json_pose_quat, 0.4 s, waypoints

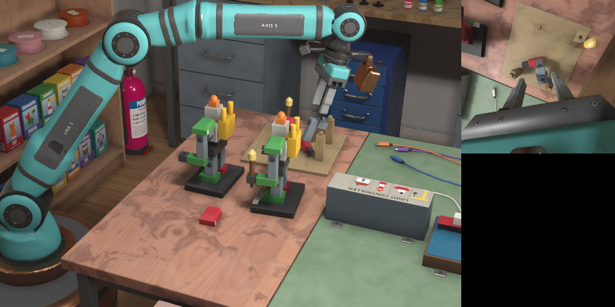R 884 -46 137, -25 -5 -97, -18 98 -1, 52. Camera 607 -1789 937, 2 88 -48, 100 -3 0
{"arm": {"position": [0.884, -0.046, 0.137], "rotation": [0.130, 0.089, -0.987, 0.016], "gripper": 0.052}}

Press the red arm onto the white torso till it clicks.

{"arm": {"position": [0.901, -0.036, 0.120], "rotation": [0.128, 0.089, -0.988, 0.014]}}
